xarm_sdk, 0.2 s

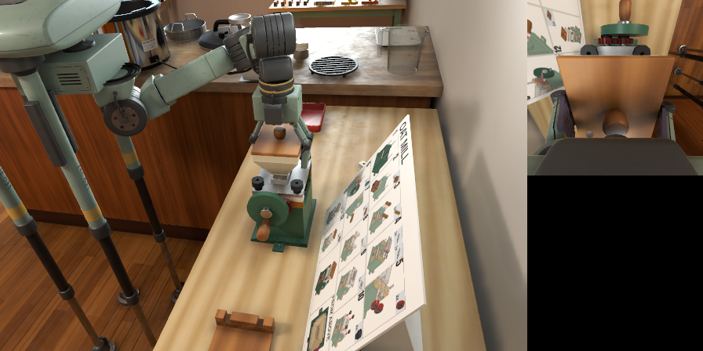R 665 -234 184, 0 0 -100, -99 12 1, 85. Base. Camera 750 -908 645, -15 79 -60, 99 12 -9
arm.set_servo_cartesian([665.2, -234.5, 183.6, 179.7, 0.1, -96.7])
arm.set_gripper_position(605)
base.move(0.0, 0.0, 0.0)

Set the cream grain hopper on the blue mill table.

arm.set_servo_cartesian([665.7, -226.0, 200.1, 179.7, 0.1, -96.7])
arm.set_gripper_position(537)
